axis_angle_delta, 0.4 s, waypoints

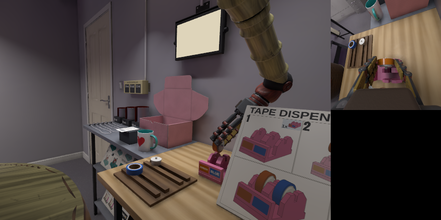R 720 91 120, -29 53 -80, 94 -1 -34, 56. Base. Camera 131 -220 308, 68 73 -12, 73 -68 2

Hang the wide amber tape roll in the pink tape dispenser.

position: 0.0 -0.2 -1.2; rotation: 0.13 0.88 -0.45 1.1; gripper: 4.7
base: 0.0 0.0 0.0
